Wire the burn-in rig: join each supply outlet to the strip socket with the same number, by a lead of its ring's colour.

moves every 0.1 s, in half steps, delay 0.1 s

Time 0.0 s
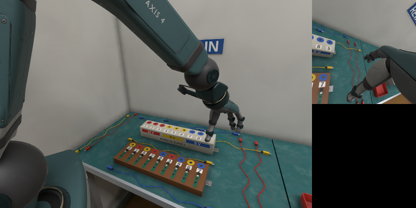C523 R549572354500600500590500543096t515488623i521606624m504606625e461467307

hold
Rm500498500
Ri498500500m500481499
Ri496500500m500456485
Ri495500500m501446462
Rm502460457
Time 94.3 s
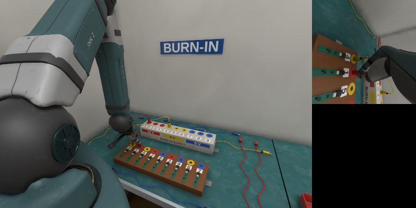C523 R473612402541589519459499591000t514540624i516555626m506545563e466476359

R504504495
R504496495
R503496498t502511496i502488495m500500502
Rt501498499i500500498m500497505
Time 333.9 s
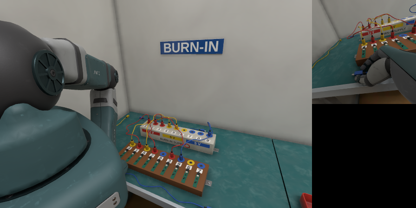C523 R446625375442555560571499570008t516531625i516565627m507544574e455527376

Rt499506500i501490499
Ri501489499
Rt499505500i501490499
Rt498503499i500493498
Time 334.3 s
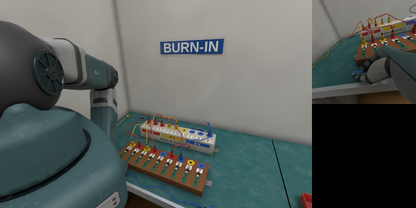C523 R446625375442555560571499570002t517535625i516559627m507544574e455527376

Rt499508497i501489496m500500498
Rt500512495i502484494m500500497
Rt500514495i503483494m500500497
R499500498495498496500i503483494m500500497
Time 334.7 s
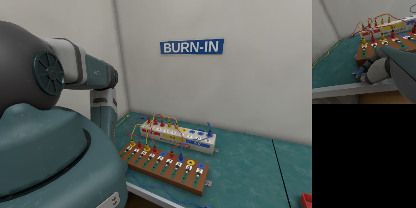C523 R446625375442555560571499570000t517536624i516558627m507544572e455527376

R498494501491496492500m500500497
R497486502489492486500m500500497
R498480504485488481500t500509497i500487495m500500497
R498476504483486478500t500506498i500491497m500500497
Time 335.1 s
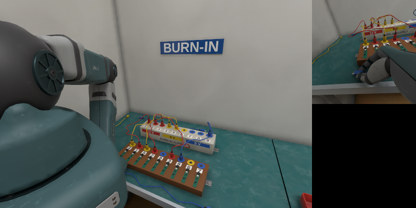C523 R446623376445565552567498574000t516536624i517557626m507544568e455519377

R498474504480486478500t500507498m500500497
R498474504480484478500i501492498m500501498
R498476504481482479500
R497480502484484482500
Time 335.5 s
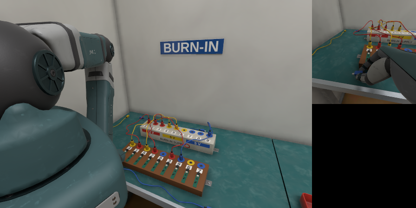C523 R446618376452580536558499581001t516535625i516557627m507545565e455503378

R498484501487488487500
R500490500494494492500
hold
hold
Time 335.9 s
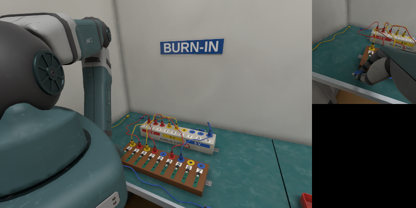C523 R446616376455585529554500584001t516534625i516557627m507545565e454496377

R498500501500500500500
hold
R500500500497500500500t501512497i502489496
R501498502492500499500i502488496m500500499
R502498503489500499500t501513496m500500498
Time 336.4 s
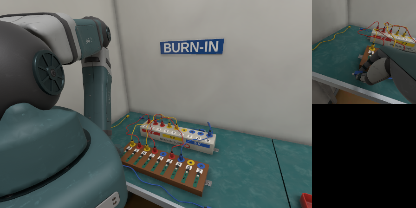C523 R446616376455585527553501584001t516535625i516557626m507545565e454494377

R501498502487500500500
R501498502487500500500
R500498503487500500500t501512496
R501496502487500500500
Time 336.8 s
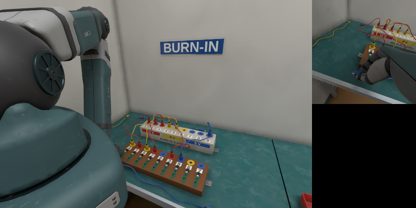C523 R446616376456588519554508584001t516535625i516557626m507545563e455487375

R501496502487500500500
R501498502486500498500
R501498504486500498500
R505486506483500498500
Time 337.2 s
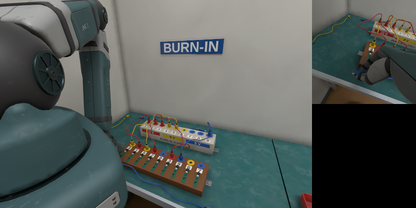C523 R446615376456589511554516583001t516535625i516557626m507545563e455481374

R513466513479500496500
R524442524481500495500
R532422538488498494500t501513496i502486495
R537412545495498494500t501512496i502488495
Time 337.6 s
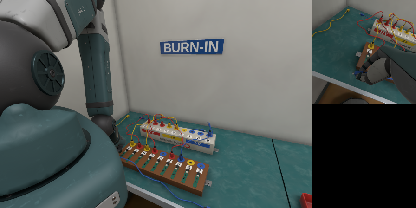C523 R449607380459591499554525580001t516535625i516557626m507545563e459463365

R540406545499498493500
R548404536501500492500i502488496
R558406523501500492500
R569412510500504490500
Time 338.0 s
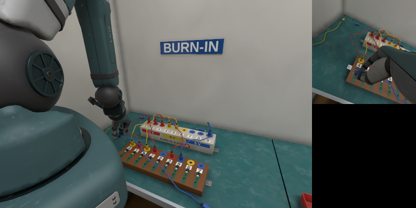C523 R459587388464593499555523580001t516536624i516557626m507545563e464443348

R579422504500506490500t501514496i503485495
R589434497500510490500t501516495i503483494
R597446488500512490500t501518494i503481493
R602458474498514491500t502520492i503479491
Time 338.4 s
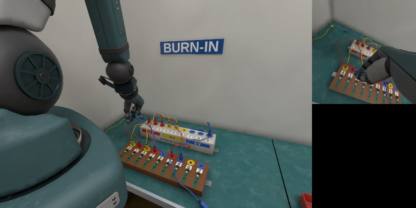C523 R476571388470595500561519577000t516536625i516557626m507545563e470433333

R603468463498518491500t502522491i504477490
R603472453498518491500t502523490i503476489
R601474444498518491500
R598476437497520492500t502523491
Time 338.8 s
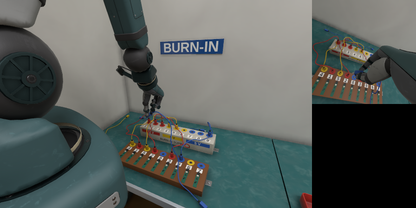C523 R496564381475597503570516569000t517536624i517557626m507545563e475429322

R595476434497520492500
R590474427497520492500
R584474422495518491500
R585474424499518488500
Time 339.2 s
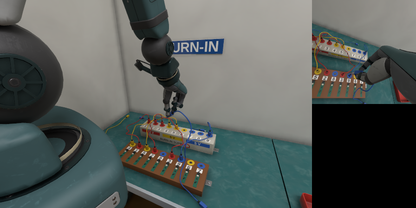C523 R515559367481598504580513558000t516536624i518556626m507545563e476426312

R590472433501516484500
R595468449506514478500
R597466462508510471500
R593464473510506467500
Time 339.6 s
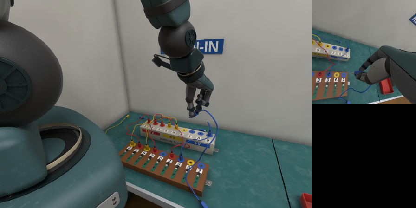C523 R533552356494599508587501549000t516536624i518556626m507545563e476425306

R586466484510504464500
R582466495507502467500
R584462503504500472500t503523491
R588456513497498480500t503520492i502480491
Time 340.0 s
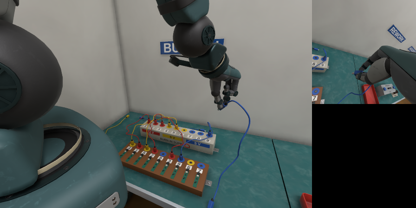C523 R552544354517598514586478546000t517536624i518556626m507545563e479426305

R593450522492494486500t503518494i502482493
R594446533490492490500t502517494i501484494
R592446540490492490500t501512496i499489496
R591448546490490490500t501514496i500486495
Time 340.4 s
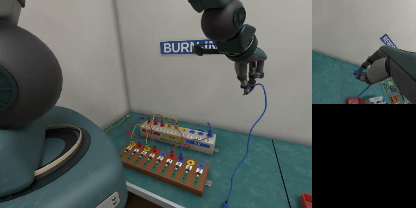C523 R572534360525596510581473552000t518536624i517557626m507545563e484427307

R589452550490488490500t501512496i502488496
R587462559490486490500i502487496
R584476572490484490500t500515495i502485495
R577494582490482490500t501517494i503482493
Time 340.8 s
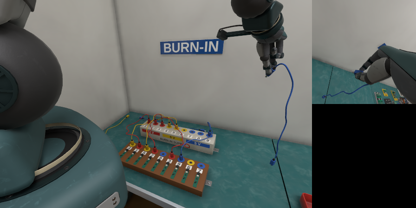C523 R590525371531595504575473561000t518536625i516557626m507545563e494433313

R567512590490482490500t501519493i504480492
R556526596490480490500t501521492i504478491
R549534596491480489500t501523490i503476489
R528544595490478487500
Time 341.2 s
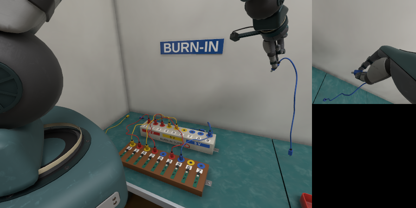C523 R605527390537593501564474573000t518536624i518557627m507545563e506444325

R494552591489476486500t501523491
R452550572489474486500
R416544542490476487500
R393538519491476489500t500520493i504480492
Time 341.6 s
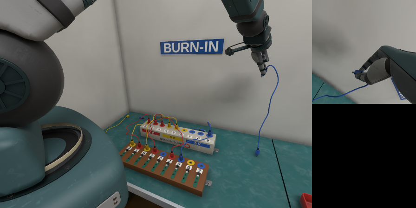C523 R602537406545589501548475584000t518536624i516556626m507545563e507450332

R387536511491476489500t499513496i502486495
R387536511491476489500t500516495i501484494
R387538511493476491500t501519493i499481492
R387536511493476491500t503521492i503480492
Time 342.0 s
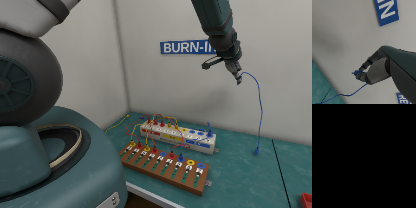C523 R579545408552585504530477593000t517535625i517557626m507545563e499444333

R387536511493474491500t503523491i504478491
R395546511493476491500t502524490i501476489
R406562509494478492500t504523490i496476488
R429580507495482494500t507520493i500479491
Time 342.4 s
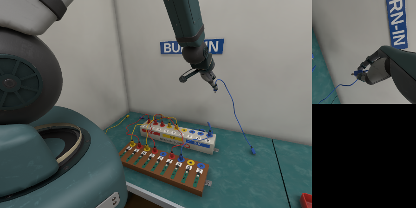C523 R556553410558581509512481597000t514537624i519557626m507545563e493444337

R458598505t507513496i500486495
R482610503497496500500t505511496i502489496
R494614502t501512496
R498610501500500500500t499512496
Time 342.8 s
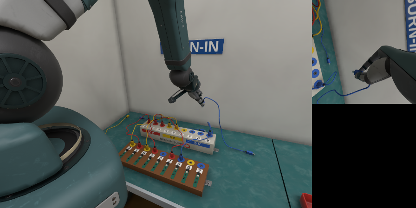C523 R549575411559580511505483598000t520535625i516557626m507545563e499457348

R498604501t498513496i502488496
R498590501
R497570500t499512496
R499544498
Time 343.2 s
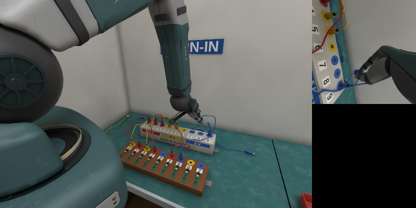C523 R549595412559580511505483598000t519536625i516557626m507545563e504473356

Rt499511496
hold
hold
hold
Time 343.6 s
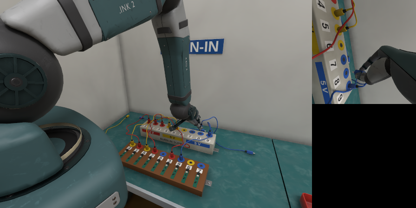C523 R549599411559580511505483598000t518536624i516557626m507545563e505475356

hold
R500500500
hold
hold
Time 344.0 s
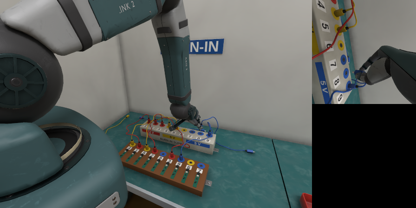C523 R549599411559580511505483598000t518536624i516557626m507545563e505475356

hold
R500502503492494496500
R500504503485490494500
R501504504481486492500
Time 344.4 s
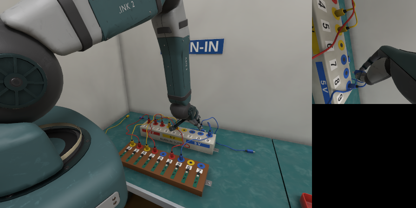C523 R549599412560579510502487599000t518536624i516557626m507545563e505475356

R501504504482488493500
R500506503489492496500
R498510501t499512497
R499514498
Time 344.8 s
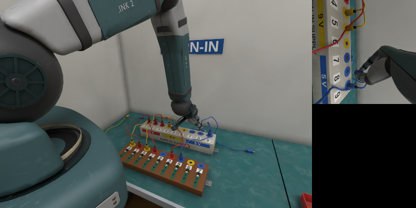C523 R549601412562578506494497600000t518536624i516557626m507545563e504475357

R500518500
R500518500
R499514498
R500510497
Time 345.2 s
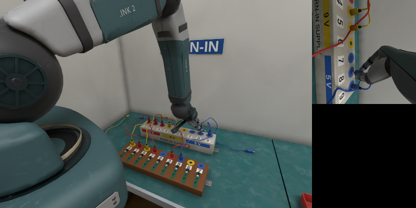C523 R549604412562578506494497600000t517536625i516557626m507545563e505478358

R500510497
Rt501514495i502485495
Rt502516494i503483494
Rt502518493i503481492
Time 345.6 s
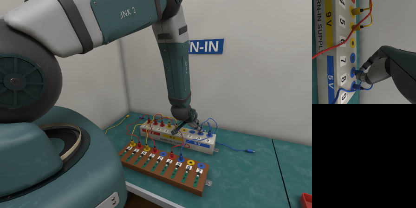C523 R549605412563578506494496600000t516536625i516557626m507545563e505479358

Rt502520492i504478491
Rt502522491i504476490
Rt503523491
Rt501512496i502487496
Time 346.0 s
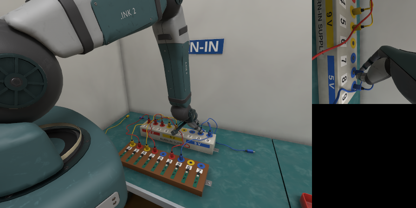C523 R549605412563578506494496600000t516537624i516557626m507545563e505479358

Rt500499500i499500500
Rt500497500i499502499
R502500499t500496500i499503499
R500496500498500501500t500494500i499507499m500500502
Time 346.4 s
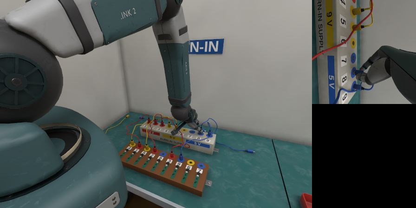C523 R549605412563578506494497600003t516534624i516560626m507545563e505479358

R501488502497498500500i499506499m500499505
R501482502494498499500t500498500i500503500m500499504
R503482500494498499500i500499500m500499506
R501488502m500500505
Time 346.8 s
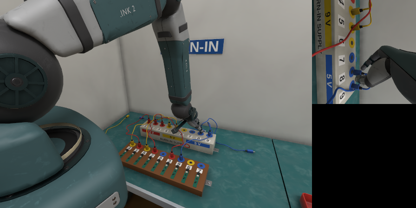C523 R549603412562578505493499600010t515530624i515565626m507544567e504476357

R501496502m499500505
hold
R500500500500500500500m500500502
hold
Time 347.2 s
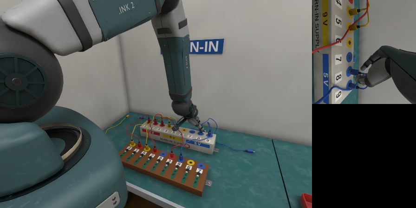C523 R549602412563578505493500600009t515530624i515564625m506543574e504475357

R500500500m500500501
hold
R503500500t500505500i501495500
hold
Rt500505500i501494500
Rt499504500i500495500
Rt499504500i500495500
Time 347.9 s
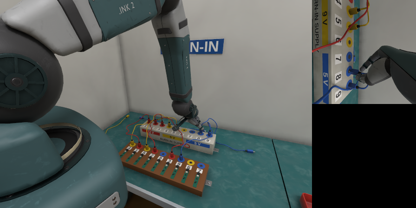C523 R550602412563578505493500600001t516535624i516558626m506543574e504476357

Rt500505500i501494500
Rt500501499i500497499
Rt501506498i501493497m500500499
Rt502515495i503484494m500500497
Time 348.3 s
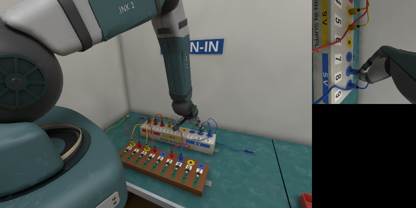C523 R550602412563578505493500600000t515536625i516554626m506543574e504475357

Rt502517495
Rt501517496m500500497
Rt501519495i501487495m500500497
Rt502522493i502485494m500500497
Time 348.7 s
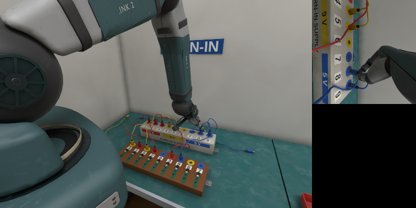C523 R550602412563578505493500600000t515535626i518550625m506543570e504475357

Rt503525492i503483493m500500497
Rt503522493i503486494m500500497
R500502500t502512496i501493497m500500497
R497502502t502510497i501495498m500501499
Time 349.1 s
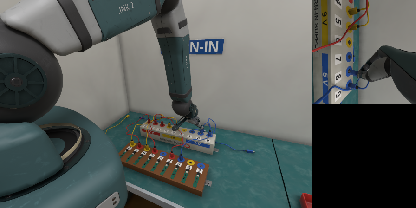C523 R549602412563578505493500600000t513540625i517547624m506543566e504475357

R495504504m500501501
R497506502m500500502
R500506500m500500502
Rt504511497i502492497m500500502
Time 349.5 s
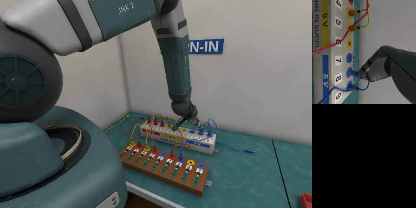C523 R549602413562578505492500600000t512540625i517549625m506544567e504476357

Rt504512497i501491497m500500501
Rt504513496i501490496
R501504502t504512496i501493497m500500499
Rt504511497i501494498
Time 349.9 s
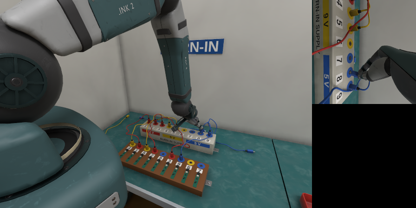C523 R549602413562578505492500600000t511541625i517549625m506544568e504476357

R500506500t505516495i503487495m500500498
R502508499t505514495i502490496
R502510499t505516494i499485493
R500510500t506513495
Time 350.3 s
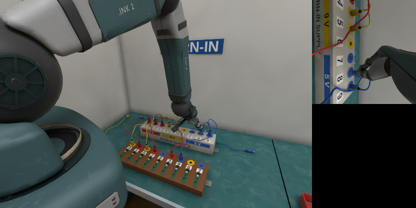C523 R549603412563578505492500600000t510547623i521543623m506544566e504477357

R500510500t507513495i500488494m500500499
R500510500t508513495m500501498
R502512499m500501498
R500512500t509512496m500500498
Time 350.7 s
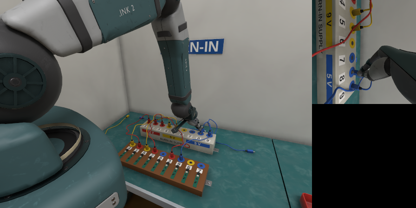C523 R549604412563578505493500600000t508550621i519540622m506545565e505478358

Rt508505500i500498499m500500497
Rt507498503i499505501
R501502502i500504501m500499500
R501502502t507497501i500508502m500498504
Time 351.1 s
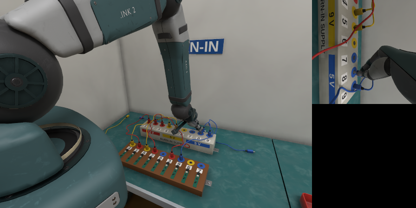C523 R549605412562578505493500600000t507548623i519541621m506546563e505478358

Rt506496502i499510504m500498506
Rt506496501i500509503m500499507
Rt505499500i500505502m500500504
R500498500i501504502m500500501
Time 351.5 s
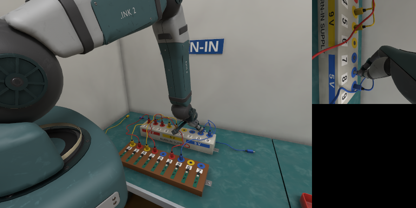C523 R549606412562578505493500600000t508548623i519543622m506544569e505479358

Rt504495501i501507503m500500501
Rt504487502i501514504m500500502
Rt503481503i500520504m500499504
Rt503483502i500518502m500500504
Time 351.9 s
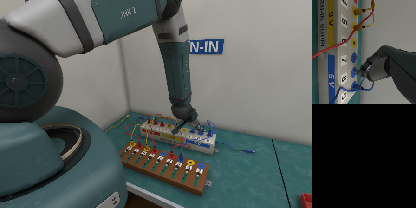C523 R549605412562578505493500600000t509543623i520550624m506544571e505478358

Rt502491501i499511501
Ri498505500m500500501
Rt501499500i498501500
Rt501500500
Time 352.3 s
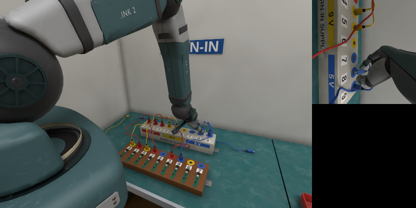C523 R549605412562578505493500600009t513530624i519565626m506544574e505478358

R502492499t501500500i498499500
R502484499t501500500
R502486499t501500500
Rt501500500
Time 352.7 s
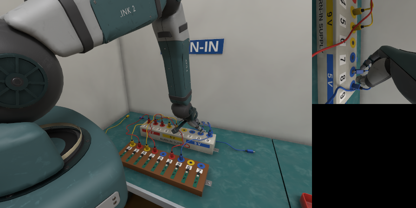C523 R549603412563578505493500600009t514530624i516564625m506543574e505476357

Ri499499500
Rt501500500
R500500500
hold
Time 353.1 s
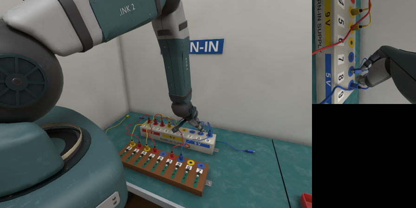C523 R549603412563578505493500600009t515530624i516564626m506543574e505476357

hold
hold
hold
hold
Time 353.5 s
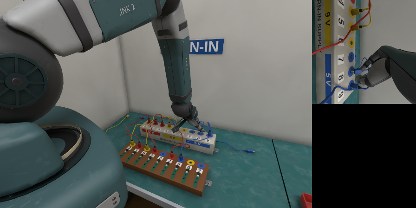C523 R549603412563578505493500600009t515530624i516563626m506543574e505476357

R505500509
R510500520
R513500523
R512500521
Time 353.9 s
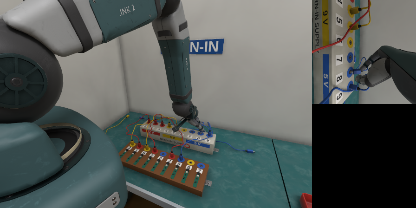C523 R550603414562578505493500600008t515530624i516563626m506543574e505478358

R505500514
hold
hold
Rt500505500i500495500
